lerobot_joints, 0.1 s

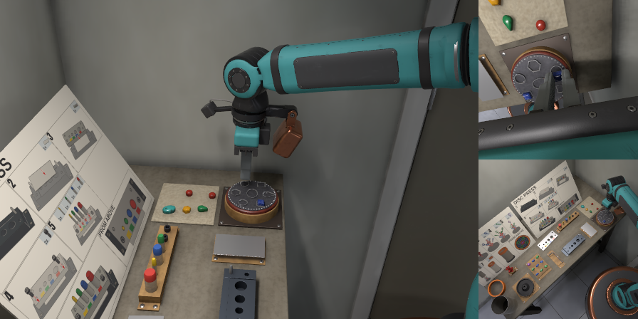R joints 12 -6 114 1 72 152, 568 -109 70, 1 1 -100, 26 -97 -1, 12. Camera 331 665 619, 26 -80 -54, -94 -33 3
{"j1.pos": 12.3, "j2.pos": -6.3, "j3.pos": 113.7, "j4.pos": 0.6, "j5.pos": 72.3, "j6.pos": 152.5, "grip.pos": 11}

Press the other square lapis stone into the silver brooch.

{"j1.pos": 13.5, "j2.pos": -8.9, "j3.pos": 116.6, "j4.pos": -0.2, "j5.pos": 72.3, "j6.pos": 150.7, "grip.pos": 0}
